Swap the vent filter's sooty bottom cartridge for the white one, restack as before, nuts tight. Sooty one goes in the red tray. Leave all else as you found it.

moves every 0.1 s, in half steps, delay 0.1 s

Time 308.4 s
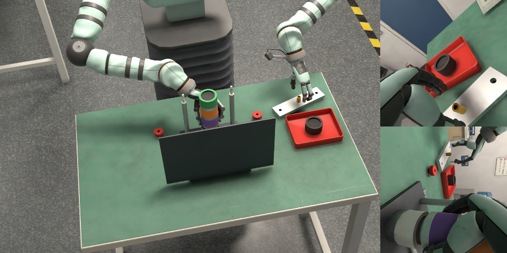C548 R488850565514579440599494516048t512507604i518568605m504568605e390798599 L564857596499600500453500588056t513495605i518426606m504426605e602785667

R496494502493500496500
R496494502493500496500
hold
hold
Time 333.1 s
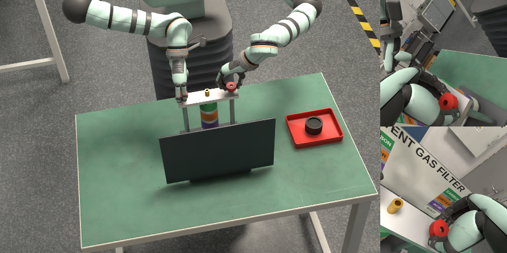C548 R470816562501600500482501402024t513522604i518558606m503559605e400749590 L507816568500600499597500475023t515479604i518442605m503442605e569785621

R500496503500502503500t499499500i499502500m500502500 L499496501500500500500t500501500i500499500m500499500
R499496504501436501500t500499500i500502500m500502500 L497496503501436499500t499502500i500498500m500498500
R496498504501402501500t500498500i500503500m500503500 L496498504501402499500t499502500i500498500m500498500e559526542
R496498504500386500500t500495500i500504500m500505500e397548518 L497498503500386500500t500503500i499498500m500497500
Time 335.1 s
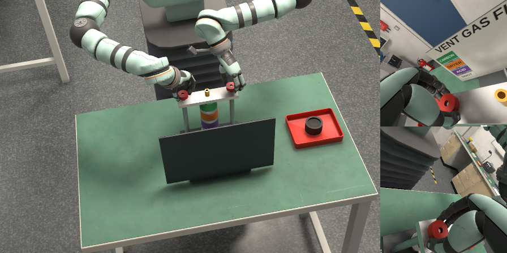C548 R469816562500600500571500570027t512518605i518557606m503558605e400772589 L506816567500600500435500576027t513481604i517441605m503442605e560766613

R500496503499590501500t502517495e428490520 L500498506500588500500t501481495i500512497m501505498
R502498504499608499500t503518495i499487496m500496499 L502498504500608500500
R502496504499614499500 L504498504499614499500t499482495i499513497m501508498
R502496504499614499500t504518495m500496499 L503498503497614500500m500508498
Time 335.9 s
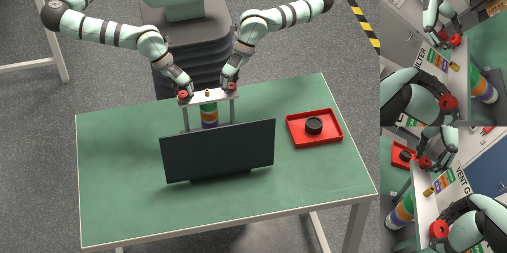C548 R469816562499600501573501431023t511521604i518557605m504557605e381760595 L506816568501600500574499567022t515478604i518443605m503443605e579785629

R501496501499618501500 L503498500501618501500t497492498i499506499
R501496501496620502500t505514496i499487496 L503498500501618501500t497494499i499504499m500502499
R501496501497612503500t502507499i499494499m500498500 L503498500501610501500t499497500i500502500m500501500
R501496501497596503500t499500500i500501500m500501500 L500498500500598500500t501500500i500501500m499500500
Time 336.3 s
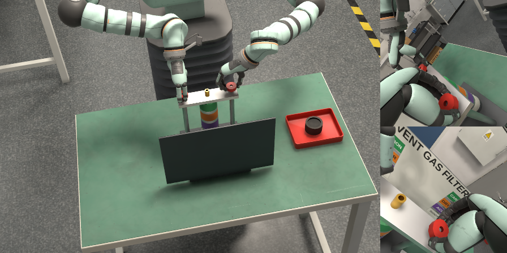C548 R469816562501600501493501400024t512521604i518557605m504557605e396753591 L506816568500600500599500487024t515479604i518442605m503442605e571785622

R501496501497544503500t499499500 L500498500500546500500t500501500i501500500m500499500
R500496503499472501500t500499500i500501500m500502500 L499496501500472500500t499502500i500499500m500499500
R499496504501420501500t501498500i500502500m500502500 L499496504499418499500t499502500i500498500m500498500e552528538
R499496504501394501500t501497500i500503500m500503500e401544514 L499498504500392500500t500503500i500497500m500497500
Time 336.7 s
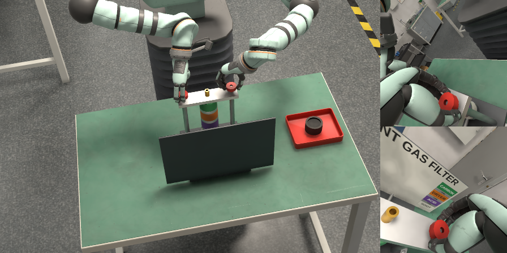C548 R470816562500600500483500401028t511519604i518559606m503560605e404749590 L507816568500600500597500475027t515481604i519440606m503440605e565784618

R499498504500384500500t501496500i500505500m500505500 L499496501500384500500t499504500i499495499m500495500
R499498504501382499500m500503500 L499496501499382501500i499496499
R496500502501384499500t501498500i500502500 L497498503500384503500t498503500i499498500m500498500
R497498500500388497500 L499498501500390503500
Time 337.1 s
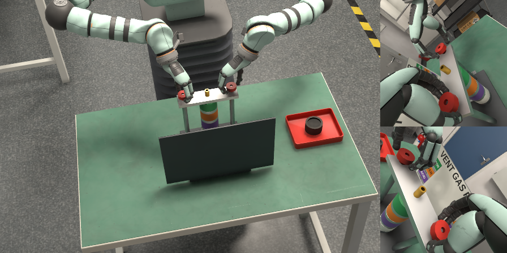C548 R469816562498600501564502423036t512515604i518564606m503564605e385757594 L507816568501600500581499559036t514484604i518435605m503436606e578785628

R499498499500392497500 L500498500499392501500
R500496497501390499500 L499496501499390501500
R500496500501388499500 L499496501499386501500
R500496503501384499500 L500496500500382500500
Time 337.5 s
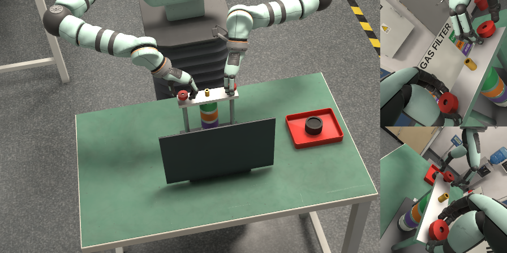C548 R469816562498600500600502495036t512515604i518564606m503564605e381764595 L506816568500600500512500599037t513485604i517435606m503436606e577780626

R500496503501386499500t501505500i500494499m500496500 L500496500500388500500t500495500i500505500m500505500
R502496504501398499500m500495500 L500496500500398497500t500494500i500506500
R503496503500422500500i500495500 L501494501500422497500i500506500m500506500
R502498504499458501500t500501500i500501500m500501500 L502494504500460497500t500498500i500502500m500501500
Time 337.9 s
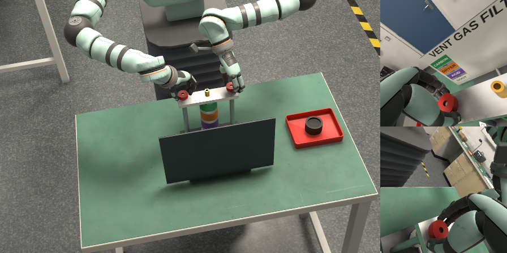C548 R469816562501600501574499568028t513519604i518559605m503560605e396771590 L506816567499600500437500578029t513482605i517440606m503440606e563770615

Rt500506499i500496500m500499500 L502494504t500492499i500505499m500502499
R502496504t501514497i499491498m500496499 L500496503500498500500t501485496i500509497m501504498
Rt501512497i499493498m500497499 Lt502480494i500513496m501506498
Rt501510498
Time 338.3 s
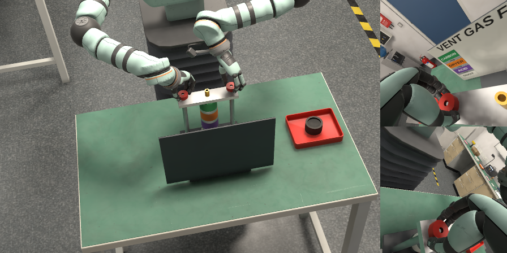C548 R469816562500600500565500576025t513520604i518558605m503558605e401771589 L506816567500600499429501571024t513479604i518442605m503442605e558765613

R503496503500514500500t501513497i500493498m500498499 L501496501500514500500t502480494i500514496m500506498
R503496503500548500500t501515496i500491498m500497499 L500496503500548500500
R502496504499582501500t501516495 L500496503501580501500
R502496504499602501500t501518495i499489497m500495499 L500496503501602501500t503483495i499512497m500505499
